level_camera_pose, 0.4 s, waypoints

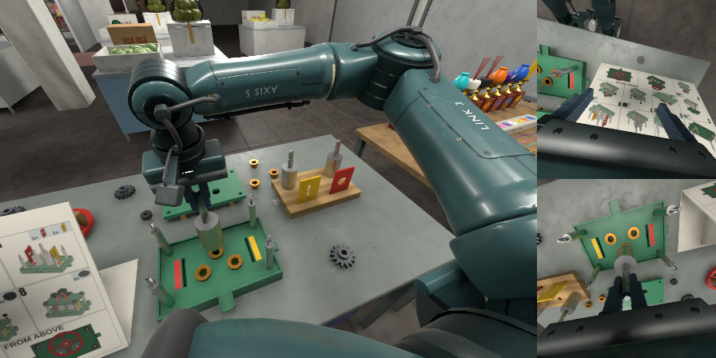R -128 289 263, -5 99 13, -94 0 -35, 13. L -377 245 63, -1 100 -1, -94 -1 -35, 110. Base. Head -21 41. Camera 1314, 0 66 75, 100 0 0
R468572316495599513406500465013 L406561266499600499406499465110 B500500500 E500500

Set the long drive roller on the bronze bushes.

R468573315495599513406500465000
